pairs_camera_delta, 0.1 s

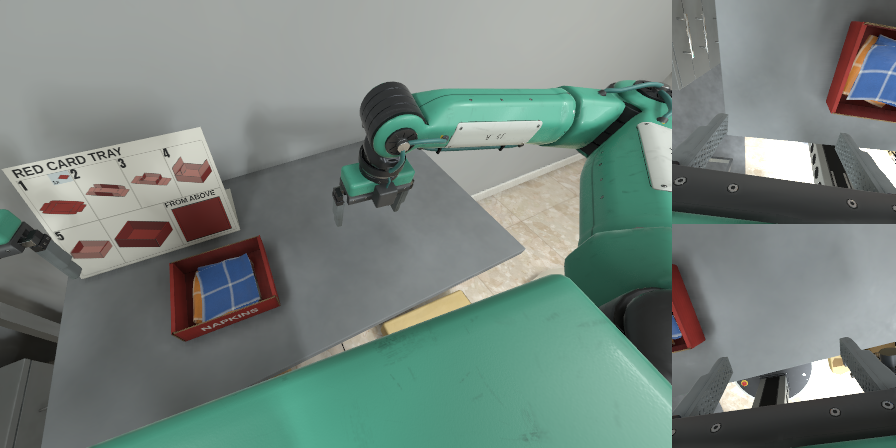R 62 -24 520, -5 52 85, 95 -25 21, 110. L -485 92 419, 4 70 71, 94 -28 22, 110. Base. Head -19 53. Camera 1519, 0 -61 -80

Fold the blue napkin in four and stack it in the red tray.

R: position x=+9 y=-2 z=+1 rotation rx=-0.1 ry=+0.5 rz=-0.3 | L: position x=-7 y=+5 z=-6 rotation rx=-0.2 ry=-0.1 rz=+0.1 | base forward=+0 left=+0 turn_left=+0.0 | head pan=-0.2 tilt=+0.0
